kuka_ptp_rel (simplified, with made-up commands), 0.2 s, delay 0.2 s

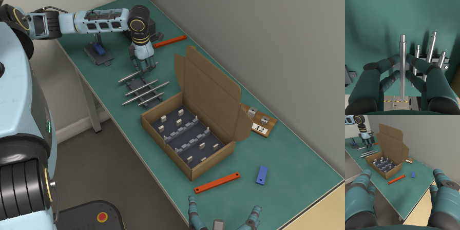R joints -7 36 41 113 -77 90 -147, 424 -339 1086, 52 77 -38, 85 -52 10, 112, tips 19 -66 131, 19 66 131, -19 66 131, -19 -66 131. L joints 19 52 -23 103 55 -98 130, 441 344 866, 0 1 -100, 27 -96 -1, 5, tips 19 11 130, 19 -10 131, -19 -10 131, -19 11 131. Torso joints 733. Base. Camera 232 -585 1777, 20 59 -78, 94 -33 -1

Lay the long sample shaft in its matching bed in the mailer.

L: PTP_REL {A1 0.61, A2 0.39, A3 0.49, A4 1.34, A5 0.81, A6 -1.55, A7 0.29}
L: GRIP(0.0)
